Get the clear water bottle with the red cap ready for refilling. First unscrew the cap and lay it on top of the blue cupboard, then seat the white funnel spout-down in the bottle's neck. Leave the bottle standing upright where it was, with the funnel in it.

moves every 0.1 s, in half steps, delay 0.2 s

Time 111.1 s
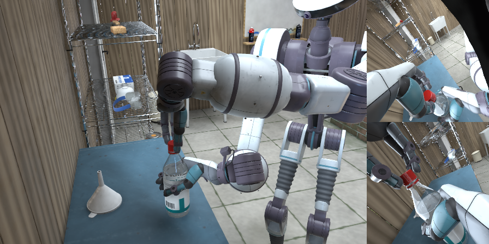C523 R484630437415540465462500593032t522533651i530588653m506585654e561668525 L491595442498600501522501402036t522470653i533413654m509413654e604559429

L501500498499504497500t500499500i500501500
Lt500495499i500501500m500501499
L499500502t501485497i499506499m499506498
Lt502475492i499511497m499511496
Lt503472491i499512497m499512496
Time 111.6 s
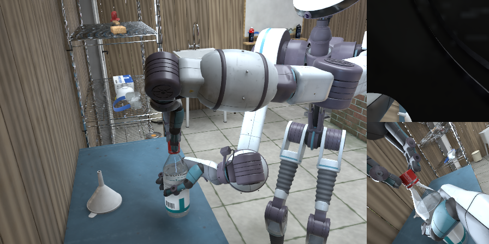C523 R484630437415540465462500593032t522533651i530588653m506585654e561668525 L491594442500600501507501400029t521466653i533416654m509416654e596554436

Lt503471490i499513496m500514495
L499498502500484500500e522492480
L499498502500460500500t503471490
L500498500500436500500i498512497e581494433
L503498499499414502500
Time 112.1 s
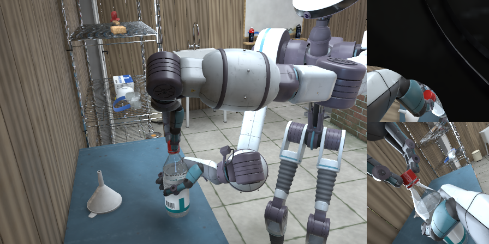C523 R484630437416540465462501592032t522533651i530588653m506585654e561668525 L491595442500600500516500401024t521464652i534420653m509418653e597553435

L503498499501406503500e605474426
L502498501503412504500
L499498502503418504500e577444465
L499498502502424505500
R500500500 L499500502502430505500
